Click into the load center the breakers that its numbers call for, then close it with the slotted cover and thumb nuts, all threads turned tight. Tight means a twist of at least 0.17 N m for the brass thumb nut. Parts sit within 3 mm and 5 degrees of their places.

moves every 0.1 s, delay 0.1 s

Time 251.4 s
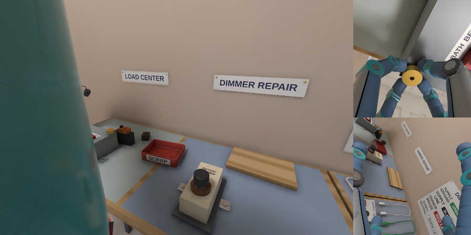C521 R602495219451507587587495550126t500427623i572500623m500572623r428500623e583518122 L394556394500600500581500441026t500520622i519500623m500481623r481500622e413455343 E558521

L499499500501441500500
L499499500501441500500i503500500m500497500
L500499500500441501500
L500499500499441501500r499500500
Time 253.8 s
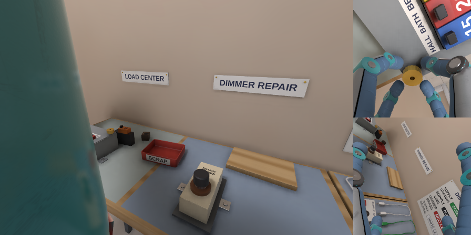C521 R602496219451507587587495550126t500427623i572500623m500572623r428500623e583518122 L394556394500600500496500400034t500524622i524500623m500476623r476500623e414455343 E558521

L499499499500488500500
L500499500t500501501r499500501
hold
hold
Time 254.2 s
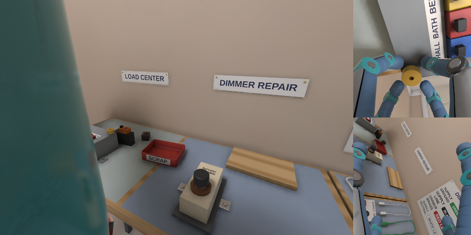C521 R602496219451507587587495550126t500427623i572500623m500572623r428500623e583518122 L394556394500600500507500400035t500524623i523500623m500476623r476500623e414455343 E558521

L499499500500501500500t500496500i497500500m500503500r504500500
L499499500500502500500t500494500i496500501m500504501r506500500
L500499500500503500500
L500499500500505500500t500495500i495500500m500505500r506500500
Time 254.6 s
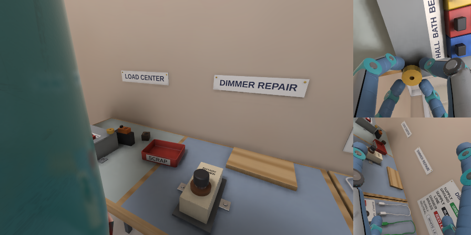C521 R602496219451507587587495550126t500427623i572500623m500572623r428500623e583518122 L394556394500600500504500400027t500519623i521500624m500479624r480500623e414455343 E558521

L499499499500512500500t500497500r503500500
L499499499500521499500t500495498i492500497m500508497r508500497
L500499500500537499500t500491496i487500494m500513494r513500494
L500499500500552500500t500491495i486500493m500514493r514500493
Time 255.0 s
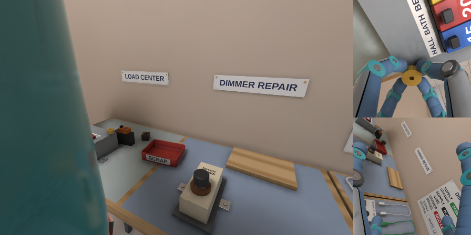C521 R602495219451507587587495550126t500427623i572500623m500572623r428500623e583518122 L394556394500600500461500408019t500516623i516500623m500484622r484500623e414455343 E558521

L500499500501558500500t500493496i490500495m500510495r510500495
L500498500500559499500
L500498500500560499500m500509496
L500499500500560499500
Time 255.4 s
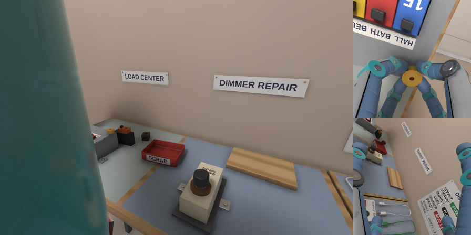C521 R602495219451507587587495550126t500427623i572500623m500572623r428500623e584518122 L394556394500600500407500462019t500516622i516500622m500484622r484500622e414455343 E558521

L500498500500559500500
L500498500500559500500
L500498499500559499500
L500498499500559499500
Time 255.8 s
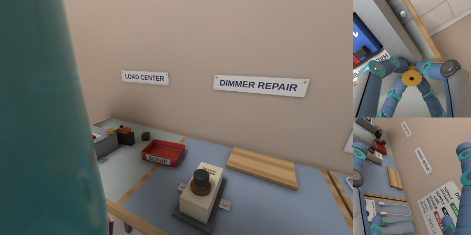C521 R602495219451507587587495550126t500427623i572500623m500572623r428500623e583518122 L394556394500600500412500548019t500516622i516500622m500484622r484500622e414455343 E558521

L499498499501560499500
L499498499501560499500
L500498500500560500500
L500498500500560500500t500492497i489500495m500511495r512500495
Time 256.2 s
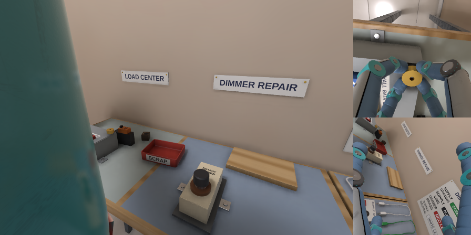C521 R602495219451507587587495550126t500427623i572500623m500572623r428500623e583518122 L394556394500600500482500598019t500516622i516500622m500483622r484500623e414455343 E558521

L499498499500560499500t500493497i490500495r511500495
L499498499500560499500t500492497i488500494m500513494r512500494
L499499499500560500500t500493497i490500495m500511495r511500495
L499498499501556500500
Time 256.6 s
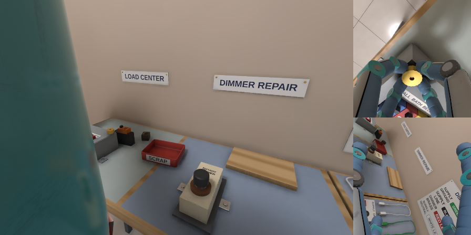C521 R602495219451507587587495550126t500427623i572500623m500572623r428500623e583518122 L394556394500600500566500575019t500516623i516500622m500484622r484500623e414455343 E558521

L499498500500535500500t500492496i489501495m500511494r513501494
Lt500490495i487501494m500513493r514501493
Li486501493r515501492
Li487501493r515501492
